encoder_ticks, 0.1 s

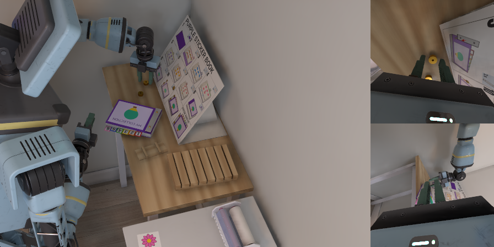R joints 16 12 -54 119 -31 -15 125, 341 108 889, 67 74 3, 5 -8 100, 12. L joints 104 24 -91 55 -95 80 71, 639 231 843, 0 1 -100, 64 -77 -1, 35. Torso joints 431. Base. Camera -68 -1040 2154, 40 55 -73, 83 -55 4
2229,2183,1430,3400,1700,1878,3473,12,3227,2325,1008,2677,968,2962,2855,35,431,0,0,2048

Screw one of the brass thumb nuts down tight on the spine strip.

2229,2184,1430,3400,1700,1878,3473,12,3219,2319,1006,2667,965,2953,2852,35,431,0,0,2048
